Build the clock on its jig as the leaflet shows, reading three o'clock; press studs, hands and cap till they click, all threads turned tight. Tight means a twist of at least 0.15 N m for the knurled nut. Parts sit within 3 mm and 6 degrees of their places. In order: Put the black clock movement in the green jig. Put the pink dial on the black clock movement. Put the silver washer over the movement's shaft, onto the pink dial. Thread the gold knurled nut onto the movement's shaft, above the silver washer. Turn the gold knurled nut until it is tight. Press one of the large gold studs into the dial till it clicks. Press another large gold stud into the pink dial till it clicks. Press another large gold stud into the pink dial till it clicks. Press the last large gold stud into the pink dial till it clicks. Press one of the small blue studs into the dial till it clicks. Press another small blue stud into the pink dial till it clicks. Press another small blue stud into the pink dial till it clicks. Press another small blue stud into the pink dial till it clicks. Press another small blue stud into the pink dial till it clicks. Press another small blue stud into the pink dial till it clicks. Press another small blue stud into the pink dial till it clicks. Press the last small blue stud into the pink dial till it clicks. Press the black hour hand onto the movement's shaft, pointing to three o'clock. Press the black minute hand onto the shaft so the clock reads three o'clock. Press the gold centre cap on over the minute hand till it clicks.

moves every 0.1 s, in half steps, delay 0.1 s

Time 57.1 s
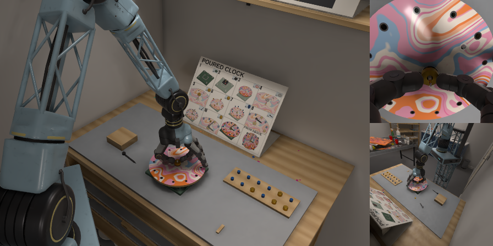C536 R499712479508600500600492506016t500477658i530595676m500517661r470595676e445544442

R498502499498602499500
R498502499498602499500e431540545
R498502499498602499500
R499502502498602499500
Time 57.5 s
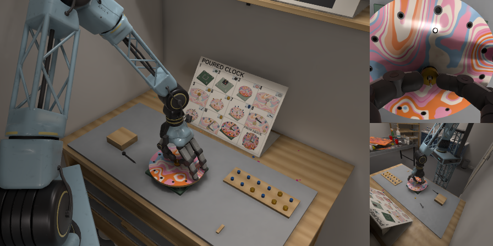C536 R499712478506600494576492436016t500477658i530595676m500517661r470595676e431551451

R499502502498602499500
R500502500498602499500
R500502500498602499500e463544533
R500502500500602500500
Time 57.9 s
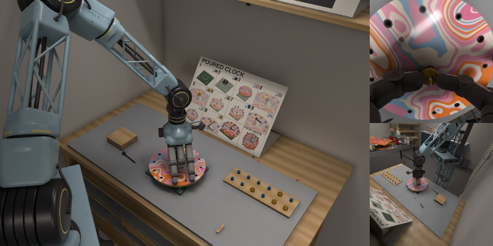C536 R499712478501600490513490401016t500477658i530595676m500517661r470595676e422559459

R500502500500602500500e474542528
R500502500500600500500
R500502500499588502500
R500502500499572502500
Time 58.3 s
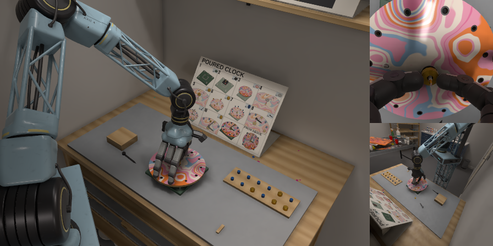C536 R498712478495600492444491418016t500477658i530595676m500517661r470595676e416567464

R500502500499544502500
R500502500500518500500
hold
hold
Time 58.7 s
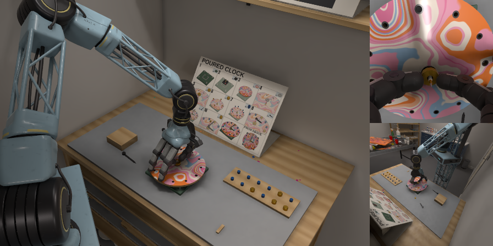C536 R498712478493600494423490436016t500477658i530595676m500517661r470595676e415570466

Rt500504499m500491495
Rt500501500m500498499
Rt500499500m500501500
hold
Rt500498500m500501500
Rt500498500m500502500
Rt500495500m500505500
Ri500514493m500508500r500513493
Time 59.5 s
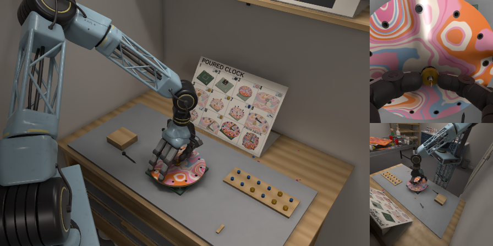C536 R498712479492600494424490436019t500476658i530595676m500519661r470595676e415570466

Rt500498500i500517491m500505500r500519490
Ri500521487r500523485
Rt500501500i500517488m500500499r500514490
Ri500510492r500510492
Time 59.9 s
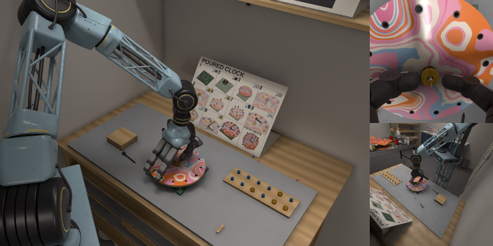C536 R498712479492600494424490436028t500473658i530615665m500524661r470615665e415570466

R500500500500490500500i500506495
R500500500500468500500i500505496r500508493e498498499
R500500500500440500500
R501500498498416499500
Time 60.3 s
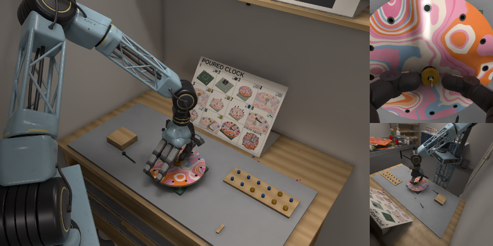C536 R498712479493599492434490425027t500474658i530622660m500524660r470622659e416570466

R501500498498404499500i500503497
R500498500500398500500
R497498501499398502500e518466476
R500498500498398499500i500504497
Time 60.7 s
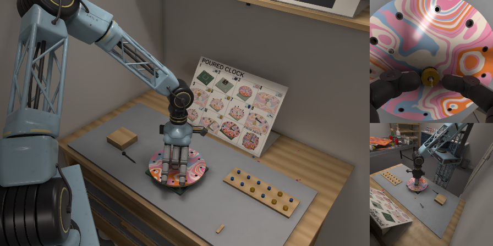C536 R498712479499599490498490401027t500474658i530622659m500524660r470623658e419564462

R500500500498398499500
R500500500500396500500i500502498
R499500497500398500500
R499498497500398500500e542460463
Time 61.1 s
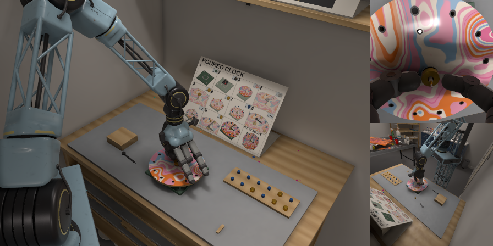C536 R499712479506599491567489426027t500474658i530625656m500524660r470623658e425556456

R498498499500398500500
R500500500500398500500
R503500499501398498500
R501498498500398500500
